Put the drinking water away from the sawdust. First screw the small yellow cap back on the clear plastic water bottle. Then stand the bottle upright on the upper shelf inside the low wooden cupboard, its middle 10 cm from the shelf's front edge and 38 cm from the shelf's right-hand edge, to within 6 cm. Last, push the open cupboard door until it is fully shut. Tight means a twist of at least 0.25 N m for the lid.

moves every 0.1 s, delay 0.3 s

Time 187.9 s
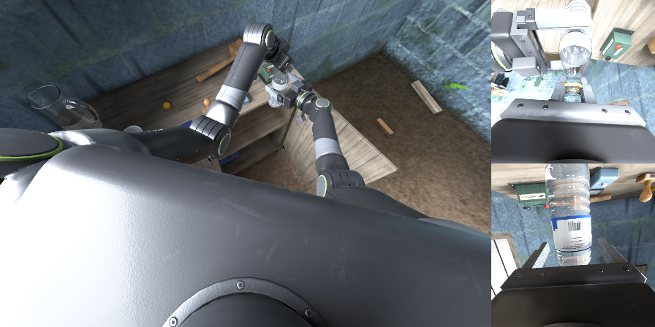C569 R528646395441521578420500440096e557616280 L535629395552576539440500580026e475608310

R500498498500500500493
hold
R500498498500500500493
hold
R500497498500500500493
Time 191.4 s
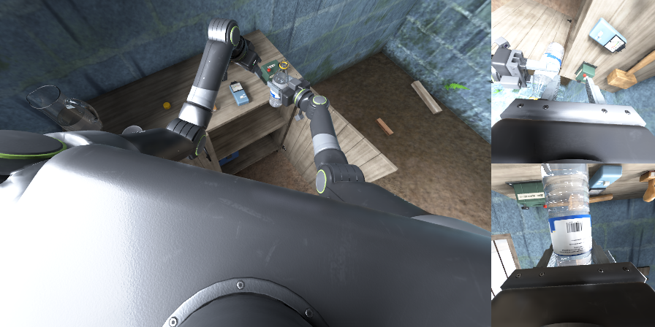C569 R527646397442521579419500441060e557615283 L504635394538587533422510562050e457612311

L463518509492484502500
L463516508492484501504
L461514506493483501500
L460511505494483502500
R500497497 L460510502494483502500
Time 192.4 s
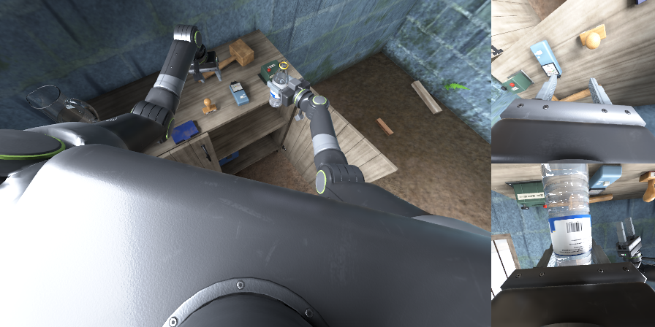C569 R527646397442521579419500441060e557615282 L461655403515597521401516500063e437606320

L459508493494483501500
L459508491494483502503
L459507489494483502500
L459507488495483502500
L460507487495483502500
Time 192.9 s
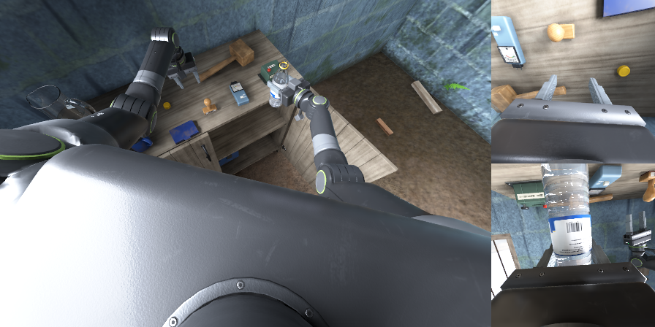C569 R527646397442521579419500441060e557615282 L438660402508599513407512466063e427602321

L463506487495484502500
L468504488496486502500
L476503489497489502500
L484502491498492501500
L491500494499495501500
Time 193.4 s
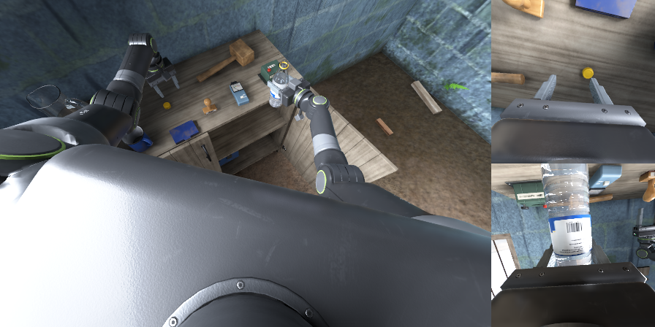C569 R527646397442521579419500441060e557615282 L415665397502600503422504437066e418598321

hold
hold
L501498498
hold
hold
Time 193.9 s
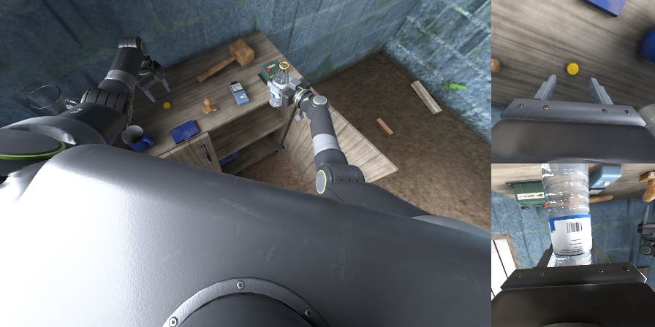C569 R527646397442521579419500441060e558615282 L407667394500600500431500427066e415597321

hold
L501497497
L502497496
L503497496
L502498497
hold
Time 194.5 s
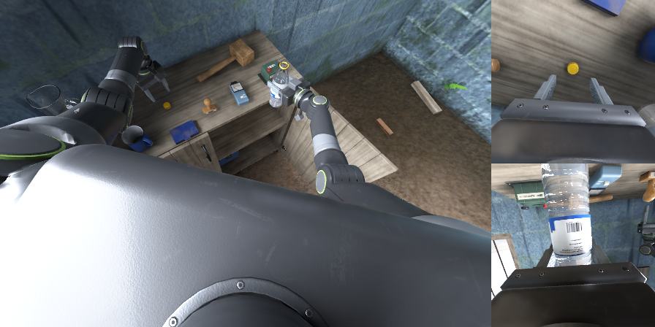C569 R527646397442521579419500441060e557615282 L407667394500600500431500427066e415597321

hold
hold
L501499497
R501496498e501503503 L501503497e503502504
Re501510502 L501508497e503508504
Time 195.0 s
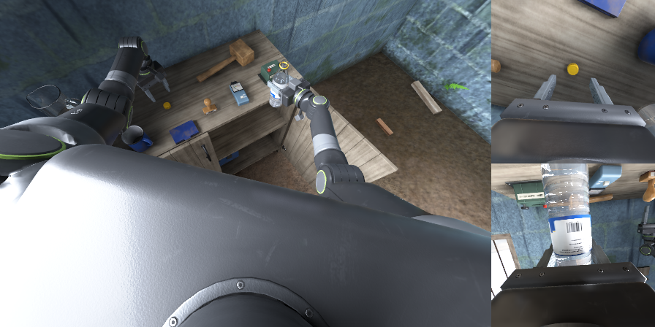C569 R527646397442521579419500441060e557615282 L407667393500600500431500427066e415597321

Re500515501 L501512498e503511505
R500497498e500516501 L501514498e503512505
R500498498e500516501 L501514498e503513504
Re500514502 L501513498e503512504
Re501510503 L500509498e503508504
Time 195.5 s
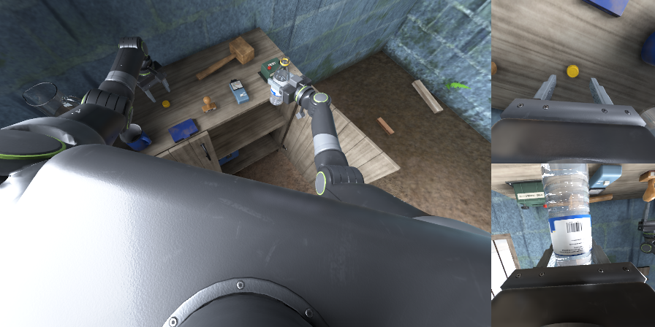C569 R527642397442521579420500441060e557615282 L407667393500600500431500427066e415597321

L500505498e504503504
hold
hold
L501500497500500500493
L501503497
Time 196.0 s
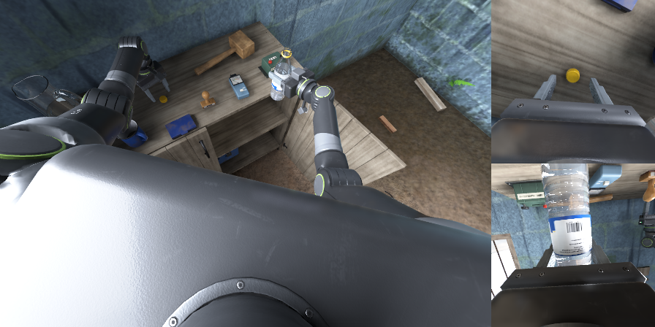C569 R527634397442521579419500441060e556616280 L407666393500600500431500427066e415597321

R501499498 L501506498
L501508498501500500493
R501498498 L501509498501500500493
L500509497500500500493
L501505498
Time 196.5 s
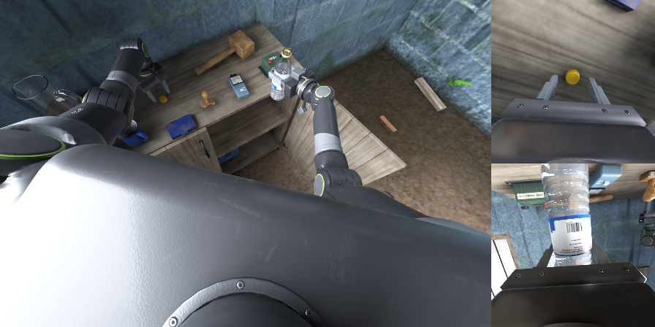C569 R527635397442521579419500441060e556616280 L407669393500600499431500427059e416597322

L501503497
hold
hold
L501497497500500500493
hold
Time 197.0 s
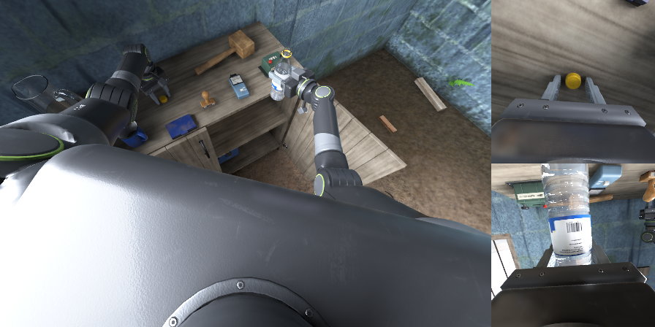C569 R527635397442521579419500441060e556616280 L407674393500600500431500427048e418595324

L502498497501500500493
L501498497
L501498497500500500493
hold
L501497497500500500493
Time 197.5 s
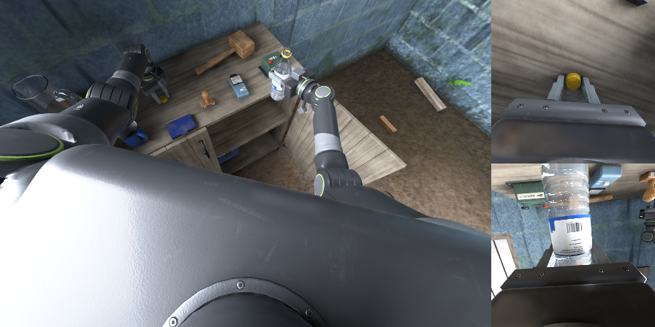C569 R527635397442521579419500441060e556616280 L407674394500600500431500428034e418596324

hold
hold
hold
hold
L501493497
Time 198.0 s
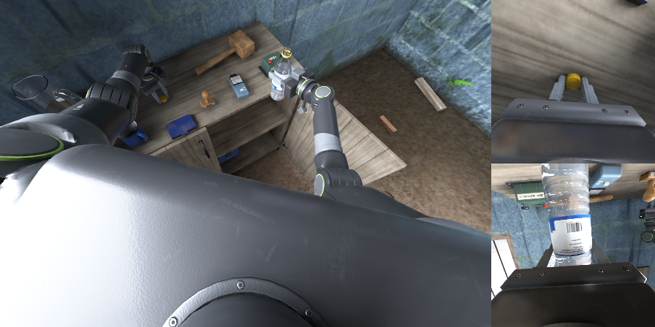C569 R527635397442521579419500441060e556616280 L407674394500600500431500428031e418595324

L502487497
L504479498500499500500
L508473499500497500500
R501498498500500501500 L516469501499495500500
R501498498 L525468504498492500500
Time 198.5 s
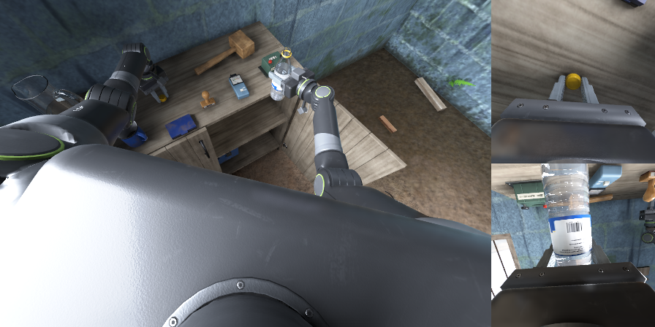C569 R527635397442521579419500441060e556616280 L407671394500600500431500427031e417596323

R501498498499500500500 L535469507498489501500
L542472508498487501500
L546474508498485500500
L546474507498485500500
L546474506498485500500
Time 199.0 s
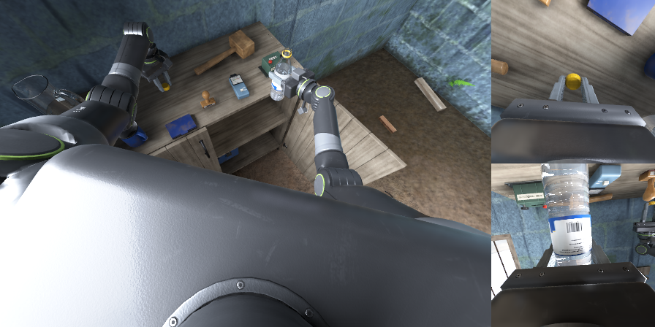C569 R527635397442522578419499441060e557616280 L420655397499600498443498418031e422596325

L547474505498485501500
L547474504499485501500
L547473503499485501500
L547473502499485501500
L547472501500485500500
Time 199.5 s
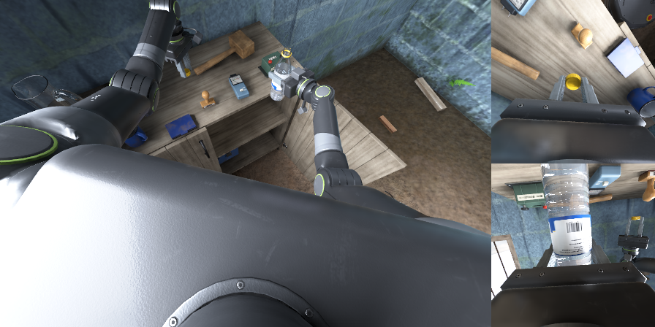C569 R527635397442522578419499441060e556616280 L446641402500600494469494405031e437590333

L546473499501485500500
L546473498500485501500
L547473497500485501500
L547472495501486501500
L546474493501486501500
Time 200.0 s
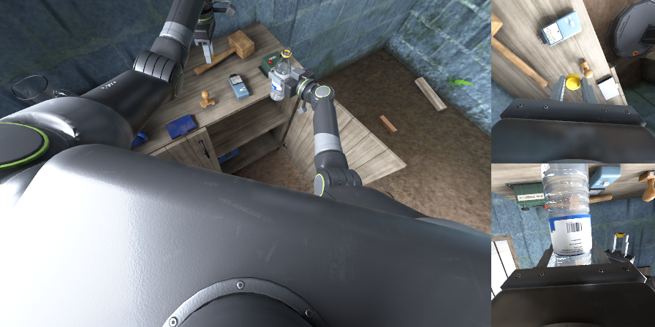C569 R527635397442522578419499441060e556616280 L468628404501600493495493400031e450584336

L546475491501486501500
L547475489502486501500
L547477487502486500500
L546479485502486500500
L546481483502487500500
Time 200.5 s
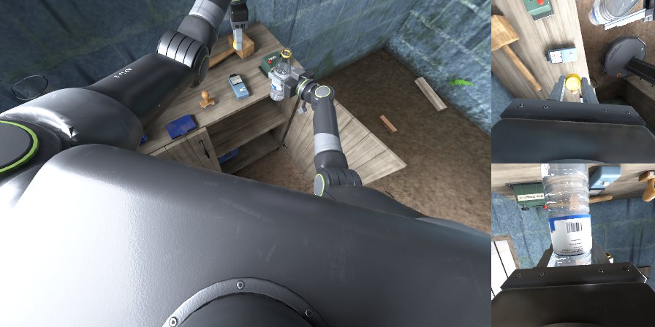C569 R527635397442522578419499441060e556616280 L494614403500600494523494403031e467574338

L544485481502488500500
L540489481502489500500
L532494483502491500500
L522499487501494500500
L512504491501496500500
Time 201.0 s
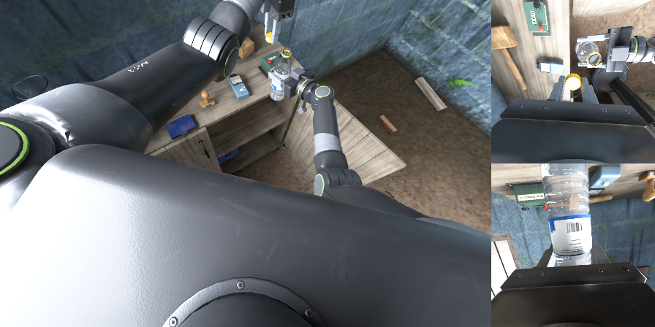C569 R527635397442522578419499441060e556616280 L520604396500600498547498412031e483567335

L504505495
L499505497
L498503497
hold
hold
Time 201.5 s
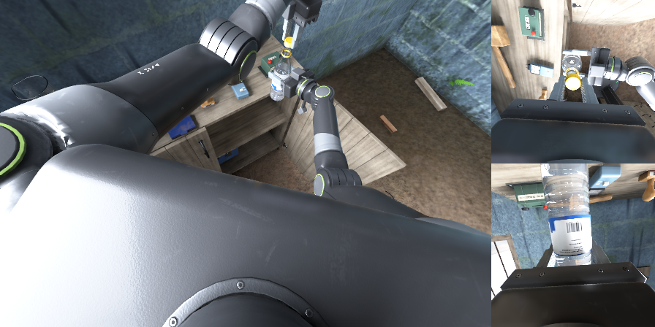C569 R527635397442522578420499441060e555616280 L532604391500600500556500417031e490565332

L499499497
hold
hold
hold
R499497498 L497499497
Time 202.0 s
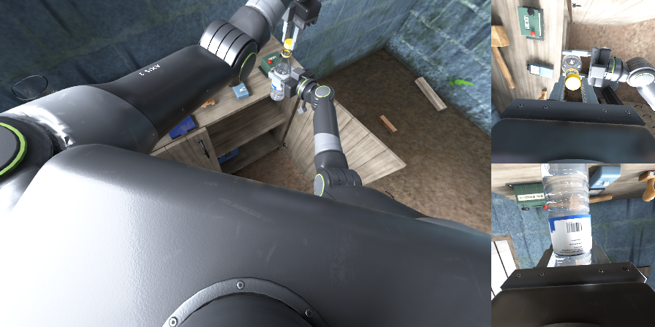C569 R527635397442522578419499441060e556616280 L532605391500600500556500417031e490566332

L496500497
R499497498 L496500497
hold
hold
hold
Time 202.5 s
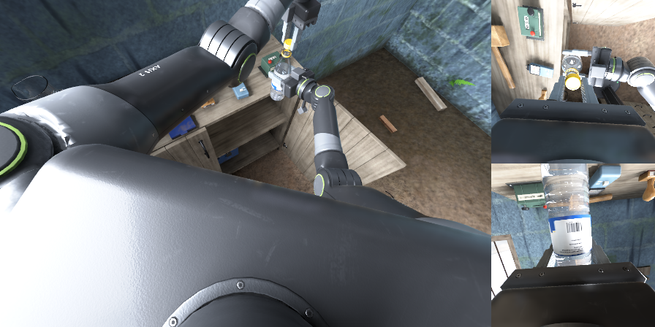C569 R527635397442522578419499441060e555616280 L531605391500600500556500417031e489567332

hold
hold
hold
hold
hold
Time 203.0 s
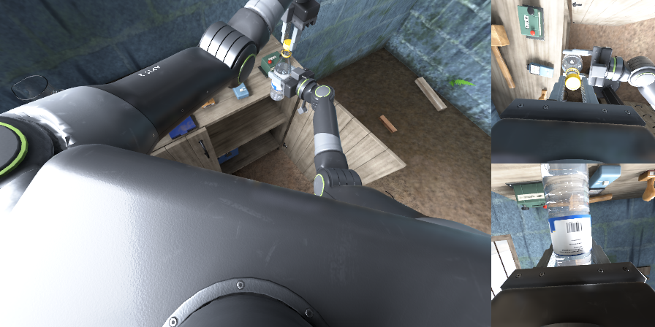C569 R527634397442522578420499441060e555616280 L531605391500600500556500417031e489567332

L499501498
L499504499
L499506499
L499507499
L498506498
L498505497
L499504497
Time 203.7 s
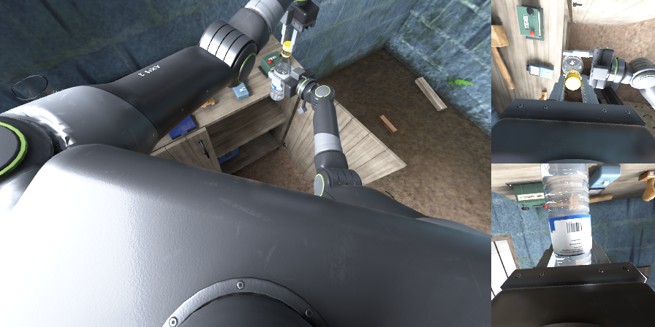C569 R527634397442522578419499441060e555616280 L531608392500600500556500417031e489566332

L499503497
L498501497
hold
hold
L499500497500521500500
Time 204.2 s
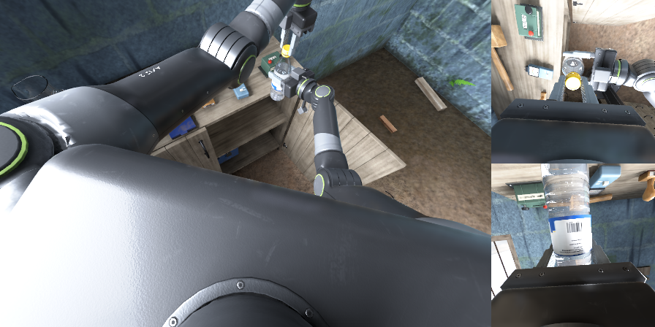C569 R527635397442522578420499441060e556616280 L531611392500600500556500417031e489567331

L499500496500543500500
L499499496500550500500
L499500496500551500500
L498500496500551500500
R499497498500499500500 L498500496500550499500
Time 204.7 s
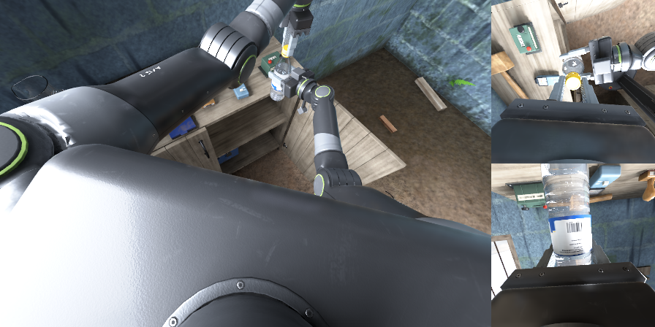C569 R527635397442522578419499441060e556616280 L531611391500600500518500402031e490567331

L498500496500550500500
L498500496500551500500
L498500496500551500500
L498500496500551500500
L497500497499551500500
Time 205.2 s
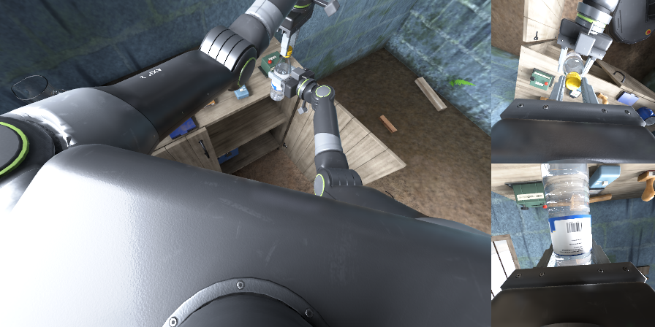C569 R527634397441521578420499440060e556616280 L531611391500600500430500429031e489568331

L497500497499550500500
L497500497500550500500
L497500497500551500500
L497500497500551500500
L497499497500550500500
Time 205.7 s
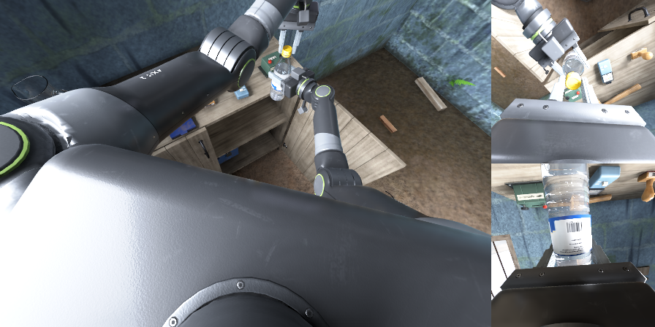C569 R527635397441522578420499440060e556616280 L531611391500600500402500518031e489569331

L498500497500550500500
L498500498499550500500
L498500498500551500500
L498499498500551500500
L498500497500551500500
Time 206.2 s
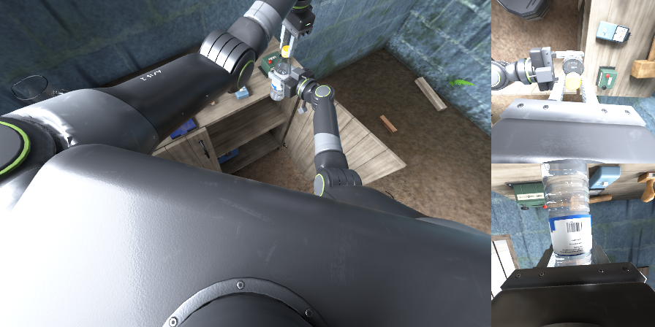C569 R527635397441522578420499440060e556616280 L531611391500600500459500591031e489570331

L498499498500551500500
L498500497500550500500
L498500498500550500500
L498500497500551500500
L498499497500548500500
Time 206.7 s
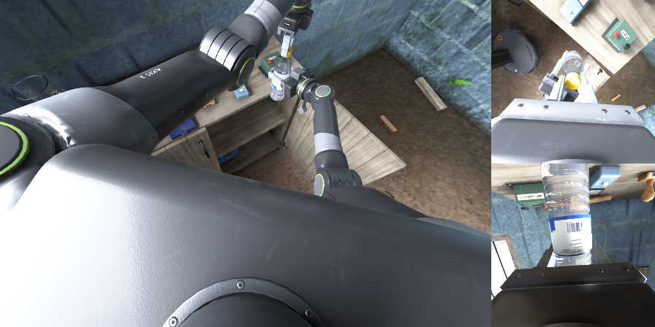C569 R527634397441522578420499440060e556616280 L531611392500600500552500586031e489568331

L498499497500531500500
L498499497500512500504
hold
hold
hold
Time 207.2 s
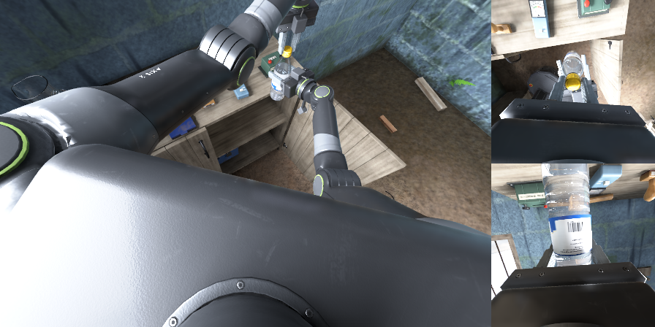C569 R527634397443522579419499442059e555616280 L531611392500600500595500530031e489568331

hold
hold
L498499496500502500525
hold
hold
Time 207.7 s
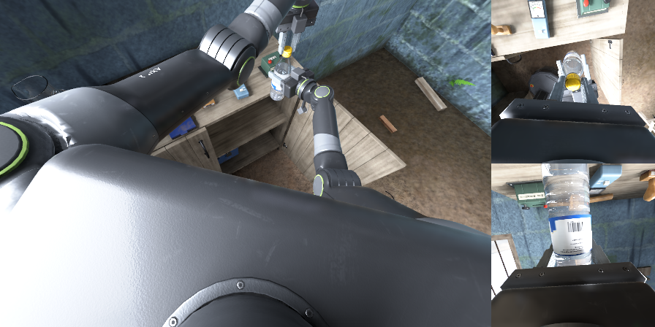C569 R527634397443522579419499441059e555616280 L531611392500600500596500529030e489568331

hold
L498497497
L498494497
L497490498501500500500
L495486499503500499500
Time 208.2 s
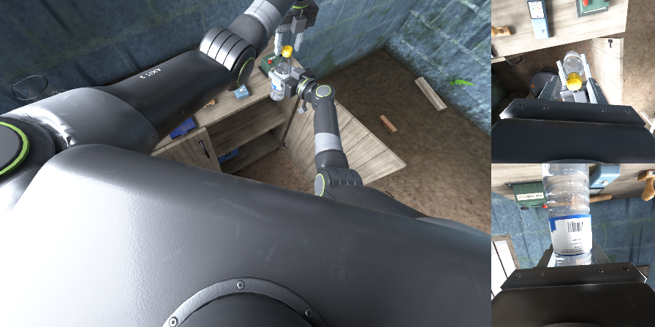C569 R527634397441522578420498440059e556616280 L531611392500600500596500528056e489568331

L490486500506500497500
L484488501509500495500
L479491502511500494500
L475495504514500493500
R499497497500499500500 L473498504516500493500
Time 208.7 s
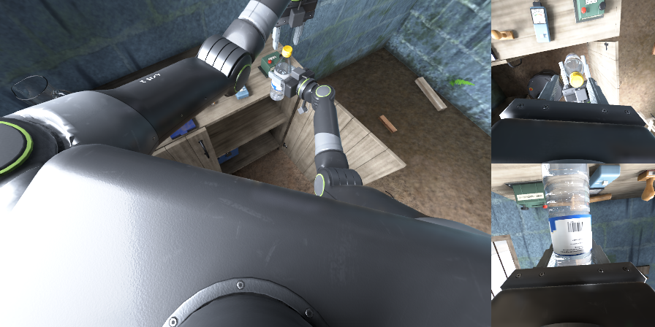C569 R527634397441522578420498440059e556616280 L528606392503600507596495528056e487572331

R499497495500497500500 L473499502516500492500
R498495492500494500500 L473501496514499492500
R497494489500491500500 L473506489511498493500
R496492485501488500500 L474512481509498494500
R494490482501484500500 L474518472506498494500
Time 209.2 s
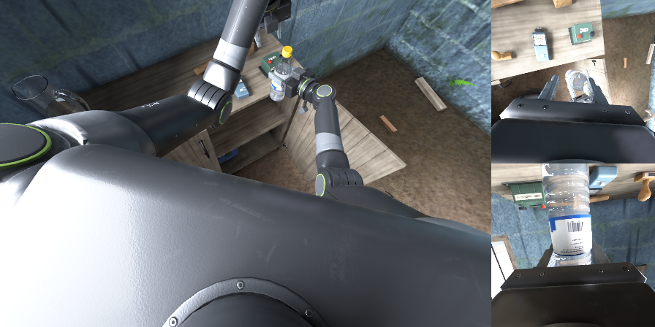C569 R526634396439522576422498437059e557616280 L514604394517593534594474524056e477593324

R495490482500484500500 L474521466504498494500
R496492483500486500500 L473523463503498494500
R496494486500489500500 L473524461502497494500
R497495491500492500500 L473524461502497494500
R499496494 L474523461502497494500
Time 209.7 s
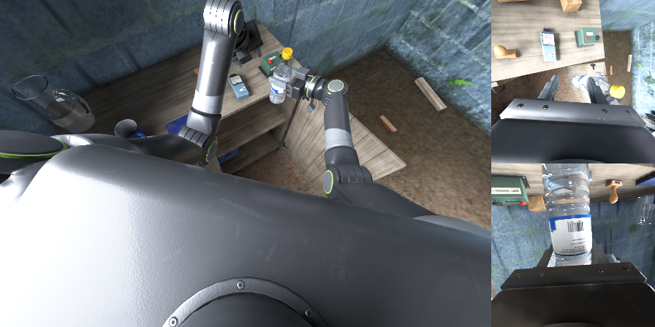C569 R524631388421522558440498420059e562615282 L500613381526584547589460523056e466614307

R500498497500498500500 L474523461502497495500
L474522460502497495500
L473522461502497495500
L473522461502497495500
L474522459502497495500
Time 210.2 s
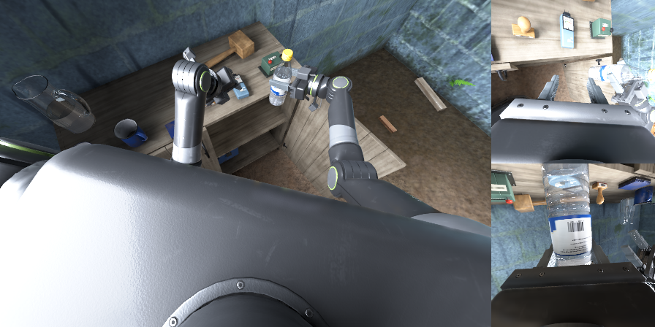C569 R523630385416522549449498414059e564613285 L485626360532579552582449526056e455628279

L474521459502496495500
L474520459502496496500
L474520459501497496500
L474520459501497496500
L476518462501496496500
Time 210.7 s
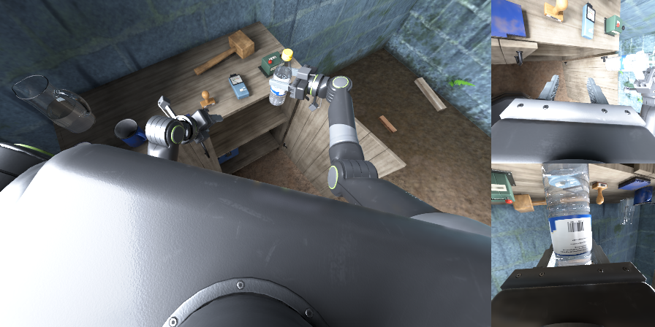C569 R524630386416522549449498414059e564613285 L471638338536573558575440529056e440631245

L479515466501497497500
L484512474501498498500
L490508482501498498500
L494505489
hold
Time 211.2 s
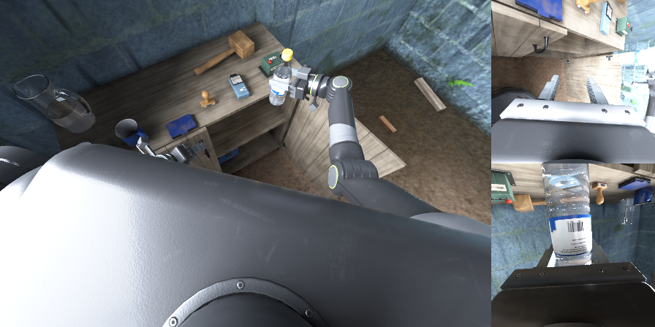C569 R524630386416522549449498414059e565613286 L458648318537570561569435532056e425619215

hold
R500498498
hold
hold
hold
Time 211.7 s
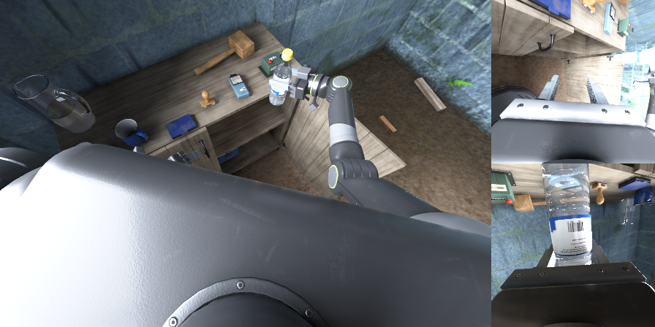C569 R524630386416522549449498414059e565613286 L456650314537569562568434532056e422614208

L502500500
hold
R501499498
L501499499
hold
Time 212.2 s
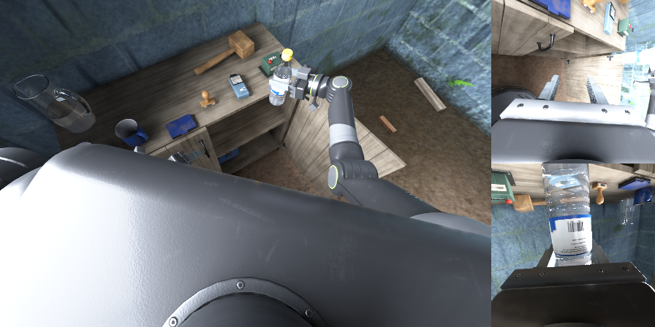C569 R524630386416522549449498414059e565613286 L456650315537569562568434532056e422615208

hold
R500499499 L500500498
R500501499e500502501 L500503498e501505501
R500505499e500507501 L500507499e501509502
R501509498e500510501 L500509499e500512502
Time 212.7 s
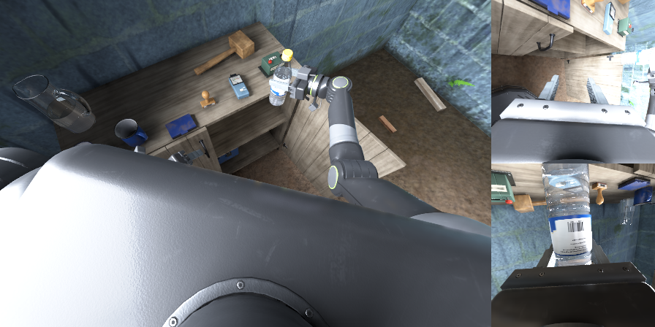C569 R524630386416522549449498414059e565613286 L457650315537569562568434532056e423615208

R501511498e501512501 L500512499e500514502
R501514499e500516501 L500515499e500518502
R500517499e500519501 L501518499e501521502
R500520499e500520501 L501521499e501522501
R500522498e500520501 L500524498e502522501
